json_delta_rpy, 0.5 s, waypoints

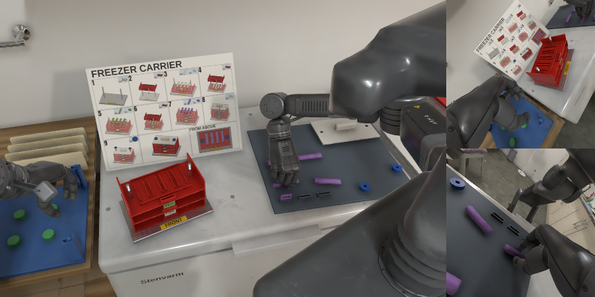R 409 -261 24, 0 0 -100, -94 34 0, 3, tips 15 33 124, 16 59 125, 7 44 64, -10 41 57, -22 41 52. L 514 282 193, 0 0 -100, -68 73 0, 31, tips 15 -24 124, 23 -70 125, 6 -70 125, -10 -40 66, -21 -39 60. Base. Camera -43 246 782, 61 -39 -69, -54 -84 0

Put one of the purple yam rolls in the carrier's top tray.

{"right": {"position": {"x": 0.7, "y": 1.4, "z": 14.6}, "grip": 0.00, "thumb": {"thumb_x": 0.9, "thumb_y": 7.6, "thumb_z": -2.0}, "index": {"index_x": 0.7, "index_y": -6.8, "index_z": -2.2}, "middle": {"middle_x": 0.0, "middle_y": 1.0, "middle_z": -1.1}, "ring": {"ring_x": 0.1, "ring_y": 1.7, "ring_z": -1.6}, "little": {"little_x": 0.0, "little_y": 0.9, "little_z": -1.5}}, "left": {"position": {"x": 0.0, "y": 0.1, "z": 0.0}, "grip": 0.33, "thumb": {"thumb_x": 0.1, "thumb_y": 0.3, "thumb_z": 0.1}, "index": {"index_x": 0.0, "index_y": -0.2, "index_z": 0.0}, "middle": {"middle_x": 0.0, "middle_y": -0.1, "middle_z": 0.0}, "ring": {"ring_x": 0.0, "ring_y": 0.0, "ring_z": -0.8}, "little": {"little_x": 0.2, "little_y": 0.0, "little_z": 0.1}}, "base": {"forward": -0.1, "left": 0.2, "turn_left": 0.0}}
